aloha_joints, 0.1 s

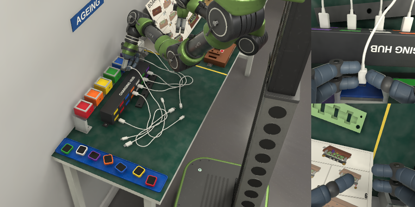R joints 21 -16 126 -32 -85 -123, 357 -386 157, 8 1 -100, -15 99 0, 22, tips 0 -20 130, 12 19 131, -12 19 130. L joints -44 32 57 -36 -106 -63, 521 -108 99, 5 -2 -100, 22 98 0, 7, tips 0 12 129, 12 -12 130, -12 -12 130. Torso joints 777. Base. Camera 36 1174 1292, 19 -67 -72, -96 -27 0
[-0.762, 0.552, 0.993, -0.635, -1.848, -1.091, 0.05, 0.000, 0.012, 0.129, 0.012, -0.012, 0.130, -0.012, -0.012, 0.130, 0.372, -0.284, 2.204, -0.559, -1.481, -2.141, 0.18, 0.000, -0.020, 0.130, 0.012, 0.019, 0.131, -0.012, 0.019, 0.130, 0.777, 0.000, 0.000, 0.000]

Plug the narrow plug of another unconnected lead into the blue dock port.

[-0.743, 0.559, 0.993, -0.625, -1.808, -1.130, 0.00, 0.000, 0.005, 0.125, 0.012, -0.006, 0.127, -0.012, -0.007, 0.127, 0.371, -0.282, 2.202, -0.560, -1.481, -2.140, 0.18, 0.000, -0.021, 0.129, 0.012, 0.020, 0.131, -0.012, 0.019, 0.130, 0.777, 0.000, 0.000, 0.000]
